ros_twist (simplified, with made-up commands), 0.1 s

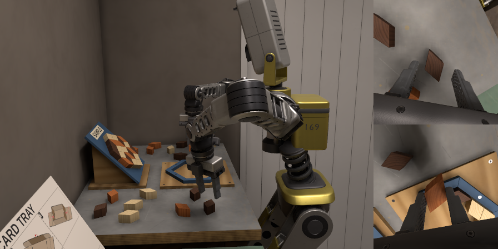R 339 -238 100, 0 -1 -100, -100 8 -1, 32. L 264 210 67, -13 -15 -98, -76 65 0, 54. Base. Camera 240 1313 538, 8 -97 -23, -100 -8 -2

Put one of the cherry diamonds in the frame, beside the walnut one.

right_twist: {linear: {x: -0.065, y: 0.149, z: -0.016}, angular: {x: 0.07, y: -0.03, z: -0.65}}
right_gripper: {position: 0.029}
left_twist: {linear: {x: 0.000, y: 0.000, z: 0.000}, angular: {x: 0.00, y: 0.00, z: 0.00}}
left_gripper: {position: 0.054}
cmd_vel: {linear: {x: 0.000, y: 0.000}, angular: {z: 0.00}}
